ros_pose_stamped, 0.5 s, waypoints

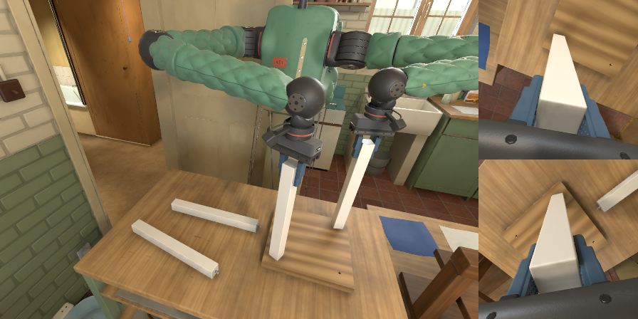R 739 179 346, 0 0 -100, -34 -94 0, 36. L 516 352 346, 0 0 -100, 32 -95 0, 36. Camera 1242 252 700, -78 -34 -53, -41 91 3
right_pose: {position: {x: 0.7393, y: 0.1791, z: 0.3457}, orientation: {x: -0.985, y: 0.171, z: -0.001, w: 0.002}}
right_gripper: {position: 0.0358}
left_pose: {position: {x: 0.5159, y: 0.3524, z: 0.3464}, orientation: {x: -0.987, y: -0.161, z: -0.002, w: 0.001}}
left_gripper: {position: 0.0358}

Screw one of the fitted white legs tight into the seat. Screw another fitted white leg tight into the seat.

right_pose: {position: {x: 0.7398, y: 0.1794, z: 0.3450}, orientation: {x: -0.895, y: 0.446, z: 0.000, w: 0.000}}
right_gripper: {position: 0.0000}
left_pose: {position: {x: 0.5155, y: 0.3522, z: 0.3458}, orientation: {x: -0.992, y: 0.128, z: -0.002, w: 0.000}}
left_gripper: {position: 0.0258}
